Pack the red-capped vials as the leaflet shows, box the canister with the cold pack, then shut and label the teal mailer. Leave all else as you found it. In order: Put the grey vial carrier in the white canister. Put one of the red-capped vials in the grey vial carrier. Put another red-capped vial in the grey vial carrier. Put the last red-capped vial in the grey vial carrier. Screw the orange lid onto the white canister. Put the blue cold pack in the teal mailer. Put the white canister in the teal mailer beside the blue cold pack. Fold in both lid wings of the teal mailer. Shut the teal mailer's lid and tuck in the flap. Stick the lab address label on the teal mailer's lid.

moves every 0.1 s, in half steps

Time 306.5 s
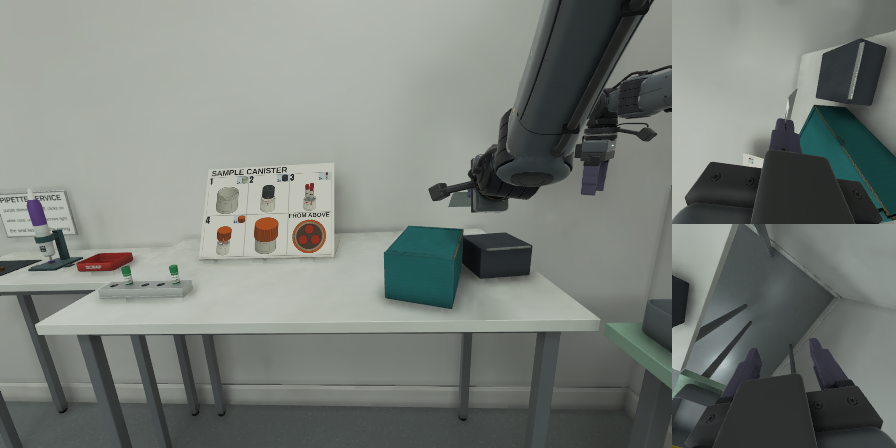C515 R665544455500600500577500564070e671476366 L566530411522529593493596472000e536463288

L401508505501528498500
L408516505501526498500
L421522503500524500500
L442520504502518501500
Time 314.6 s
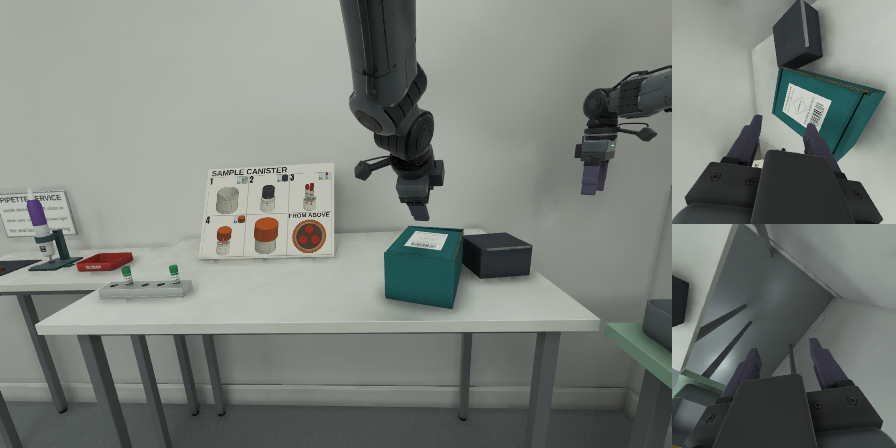C515 R665544455500600500577500564070e671476365 L542534408533564569473576442060e504449297

done
